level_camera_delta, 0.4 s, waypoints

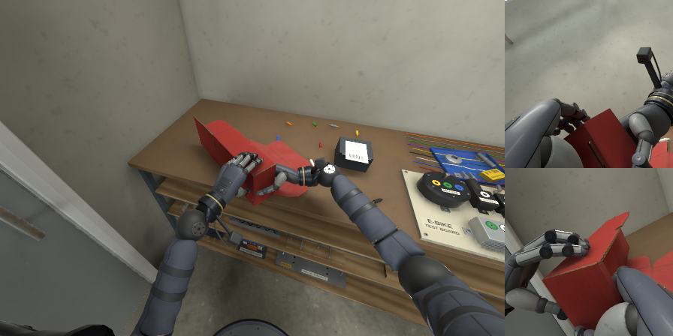R 12 467 381, -79 38 -48, -58 -19 79, 8, tips 15 28 124, 20 50 125, 4 51 124, -13 47 122, -28 49 109. L 2 422 393, 50 51 70, -30 86 -41, 89, tips 14 7 123, 21 -97 125, 4 -97 125, -13 -97 122, -28 -97 106. Base. Head 8 45. Camera 1366, 0 71 71, 100 0 0

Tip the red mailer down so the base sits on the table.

R497500497500499500493t502521494i500490496m500496499r500500500l500500500 L482495502502500498481t506481503i500500500m500501500l500500500 B500500500
